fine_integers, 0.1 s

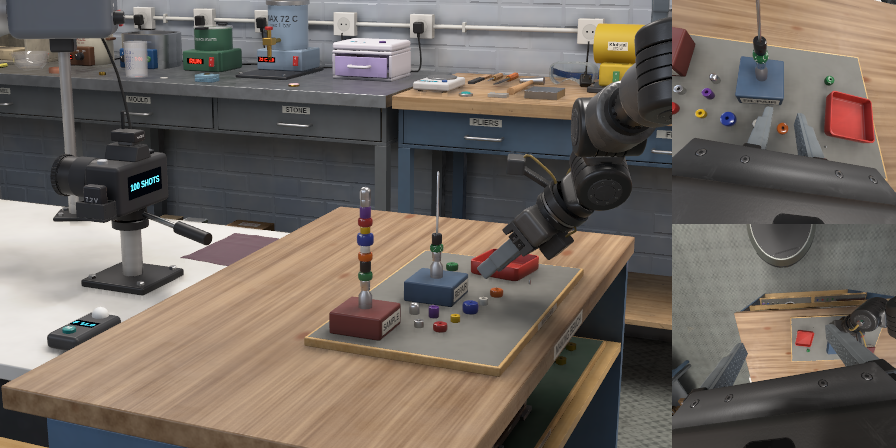R 450 -82 386, 0 0 -100, 0 100 0, 110. L 655 97 60, 67 -23 -71, -33 -94 0, 31. Camera 486 1609 517, 25 -94 -25, -97 -25 -1
44982,-8198,38628,8,-31415,0,11000,65462,9698,5958,27507,-4708,11394,3127

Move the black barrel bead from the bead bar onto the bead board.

44965,-8181,38641,8,-31420,1,11000,67599,11463,9838,27534,-4653,11391,2827
